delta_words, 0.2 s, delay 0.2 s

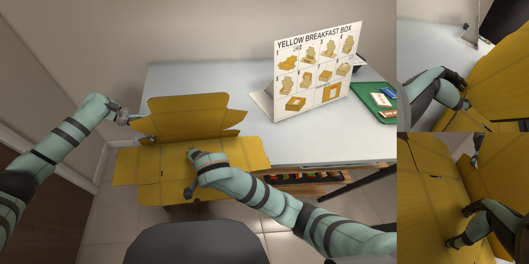R 1 527 240, 13 99 8, -49 0 87, 66, tips 12 1 105, 18 82 105, 3 78 106. L -131 474 322, 61 41 -68, -62 -29 -73, 29, tips 12 -18 105, 18 -60 106, 3 -58 105. Base. Camera 1402, 0 81 58, 100 -1 0

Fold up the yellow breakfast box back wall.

R down 5 away 1 tipnear 1 tipright 1 open 1t500500500i501501500m500500500 L left 43 down 14 away 26 tipnear 1 ccw 11 open 2t500499500i500500500m500497501 B500500500
